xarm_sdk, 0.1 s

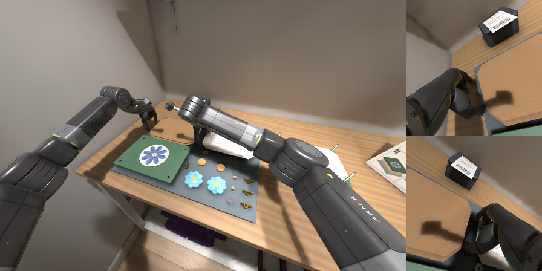R 648 12 32, 4 5 -100, 90 -44 1, 40, tips 15 9 125, 15 84 125, 6 44 75, -10 40 66, -22 39 59. L 732 258 32, 0 -7 -100, -98 20 -2, 39, tips 15 -10 125, 15 -85 125, 6 -44 74, -10 -40 66, -22 -39 60. Base. Head 0 30. Camera 183 2 432, 76 0 -65, 0 -100 0
right.set_servo_cartesian([648.0, 12.1, 32.1, 179.2, -3.9, 64.1])
right.set_gripper_position(351)
right.move_thumb(15.2, 9.4, 124.5)
right.move_index(15.1, 84.3, 125.2)
right.move_middle(6.2, 43.6, 74.8)
right.move_ring(-9.8, 40.1, 65.7)
right.move_little(-21.6, 39.0, 59.4)
left.set_servo_cartesian([732.0, 258.2, 31.9, -179.0, -4.2, -101.6])
left.set_gripper_position(349)
left.move_thumb(15.0, -9.7, 124.5)
left.move_index(15.1, -84.7, 125.4)
left.move_middle(6.2, -43.6, 74.4)
left.move_ring(-9.7, -40.0, 66.4)
left.move_little(-21.6, -39.2, 59.9)
base.move(0.0, 0.0, 0.0)
head.move(0.1, 29.6)

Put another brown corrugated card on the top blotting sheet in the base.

right.set_servo_cartesian([649.5, 16.5, 31.8, 179.2, -3.8, 64.1])
right.set_gripper_position(350)
right.move_thumb(15.3, 9.5, 124.5)
right.move_index(15.1, 84.7, 125.2)
right.move_middle(6.2, 43.6, 74.9)
right.move_ring(-9.8, 40.2, 65.8)
right.move_little(-21.4, 39.1, 59.4)
left.set_servo_cartesian([730.7, 253.5, 31.3, -179.1, -4.1, -101.7])
left.set_gripper_position(348)
left.move_thumb(15.3, -10.2, 124.5)
left.move_index(15.1, -84.9, 124.7)
left.move_middle(6.2, -43.5, 74.7)
left.move_ring(-9.7, -40.0, 66.6)
left.move_little(-21.4, -39.2, 60.1)
base.move(-0.1, -0.2, 0.0)
